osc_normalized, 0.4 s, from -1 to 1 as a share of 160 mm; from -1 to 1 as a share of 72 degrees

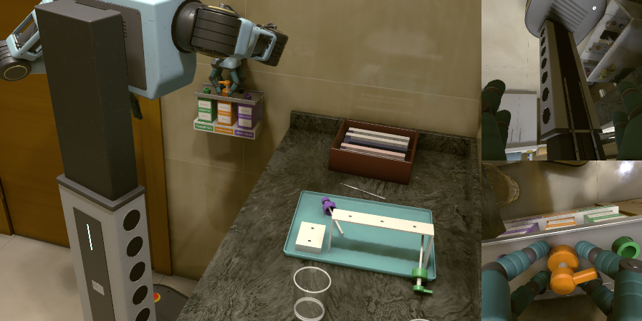R 486 60 947, 0 0 -100, -16 99 0, 25, tips 19 -20 130, 19 22 130, -19 22 131, -19 -21 131. L 155 229 924, -41 -39 -83, 54 -83 13, 112, tips 19 66 131, 19 -66 131, -19 -66 131, -19 66 131. Base. Camera -816 -959 1644, 69 51 -51, 60 -80 1

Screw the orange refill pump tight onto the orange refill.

[0.001, 0.001, -0.002, -0.005, -0.002, 0.639, 0.52, 0.000, 0.000, 0.000, 0.000, -0.013, 0.008, 0.000, -0.007, 0.000, 0.000, 0.000, 0.000, 0.002, 0.001, -0.001, 0.000, 0.000, 0.000, -1.00, 0.000, 0.000, 0.000, 0.000, 0.000, 0.000, 0.000, 0.000, 0.000, 0.000, 0.000, 0.000, 0.000, 0.000, 0.000]
